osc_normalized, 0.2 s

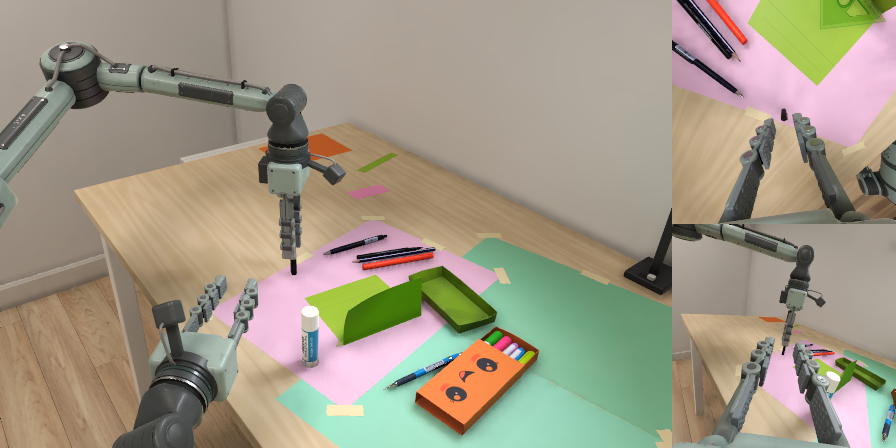R 413 299 134, 0 100 0, 100 0 0, 30. L 435 538 65, 0 0 -100, 0 -100 0, 28. Camera 631 -272 589, -13 85 -51, 99 15 1

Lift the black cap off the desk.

[0.000, 0.000, 0.000, 0.000, 0.000, 0.000, 0.48, -0.002, -0.001, -0.098, 0.000, 0.000, 0.000, 0.51]
